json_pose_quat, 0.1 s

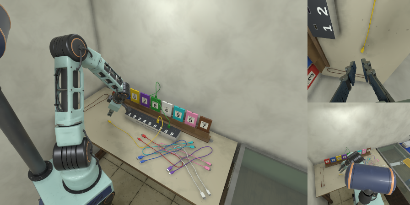R 378 317 100, -2 52 -85, -84 -47 -27, 20. Base. Camera -60 -457 865, 57 53 -62, 70 -72 3
{"arm": {"position": [0.378, 0.317, 0.100], "rotation": [0.234, -0.846, 0.459, 0.139], "gripper": 0.020}, "base": [0.000, 0.000, 0.000]}

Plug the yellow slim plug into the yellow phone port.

{"arm": {"position": [0.378, 0.313, 0.095], "rotation": [0.251, -0.802, 0.514, 0.171]}}
